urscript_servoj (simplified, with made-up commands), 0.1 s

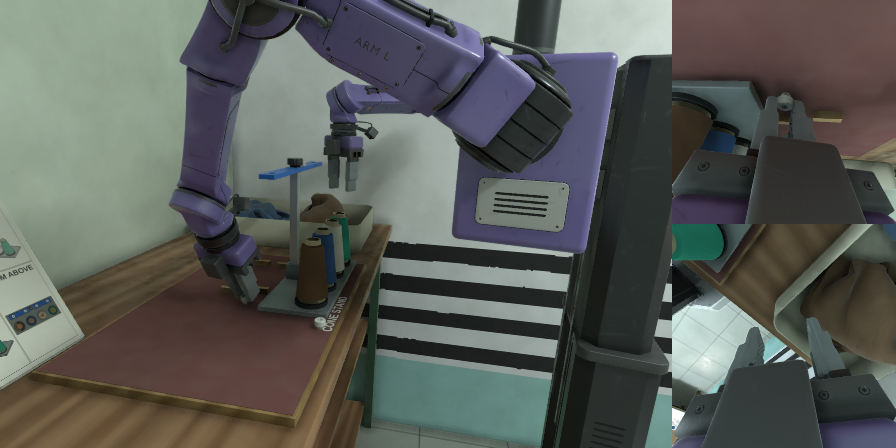R joints 112 61 72 115 -46 -105 20, 454 -239 186, 0 0 -100, 91 -41 0, 50. L joints 124 29 20 103 -1 -37 94, 479 157 41, -4 -47 -88, 100 -8 0, 16. Torso joints 736. Base. Camera 62 762 341, 37 -90 -23, -92 -38 3
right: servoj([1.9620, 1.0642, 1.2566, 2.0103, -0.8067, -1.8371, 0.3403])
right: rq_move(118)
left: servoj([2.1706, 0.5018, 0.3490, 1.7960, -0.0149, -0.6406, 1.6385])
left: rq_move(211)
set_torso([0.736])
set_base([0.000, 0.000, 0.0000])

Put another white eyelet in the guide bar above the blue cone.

right: servoj([1.9624, 1.0658, 1.2566, 2.0122, -0.8074, -1.8369, 0.3407])
left: servoj([2.2753, 0.5009, 0.3316, 1.8213, 0.0211, -0.7061, 1.6961])
left: rq_move(231)
set_base([0.000, 0.000, -0.0002])
